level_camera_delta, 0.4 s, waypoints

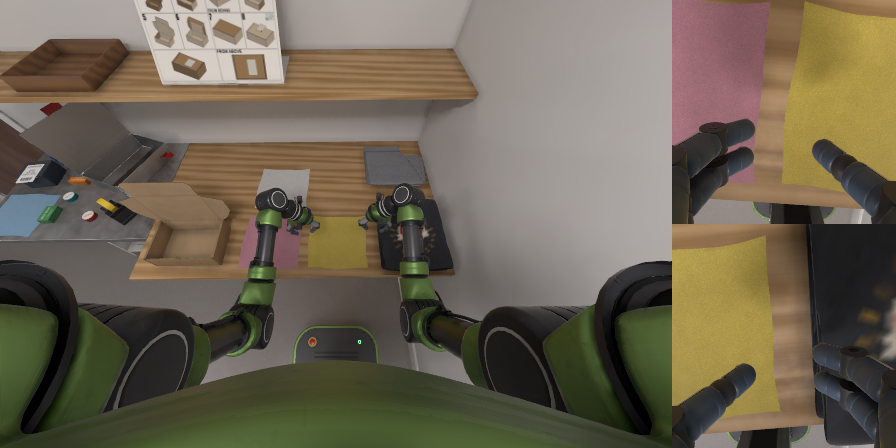R 149 771 427, 0 100 9, 100 0 1, 42, tips 0 -30 145, 12 29 146, -12 29 146. L -124 777 417, 0 100 9, 100 0 1, 43, tips 0 30 146, 12 -30 147, -12 -30 147. Base. Head 0 60. Camera 896, 0 87 50, 100 0 0

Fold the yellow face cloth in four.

R476536568494500500488t500508499i500492499m500492499 L530536573493500500493t500497500i500503500m500503500 B500500500 E499500
